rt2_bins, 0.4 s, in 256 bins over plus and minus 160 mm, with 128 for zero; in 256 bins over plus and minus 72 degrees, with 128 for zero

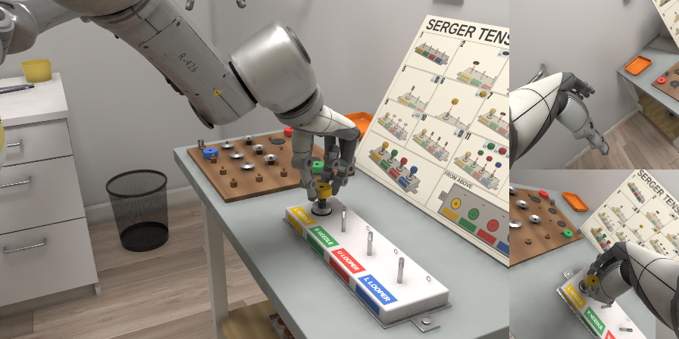R 623 -264 885, 0 0 -100, 88 47 0, 19, tips 16 33 134, 27 69 135, 6 68 135, -11 46 60. L 584 338 1087, 0 0 -100, -100 0 0, 104, tips 9 10 133, 25 -112 135, 6 -113 135, -11 -113 131. Base. Camera 381 -900 1222, 20 89 -41, 97 -24 -4

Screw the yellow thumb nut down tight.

0 129 128 128 128 128 99 244 127 128 128 128 128 128 128 128 128 128 128 128 128 128 128 128 128 128 0 128 128 128 128 128 128 128 128 128 128 128 128 128 128 128
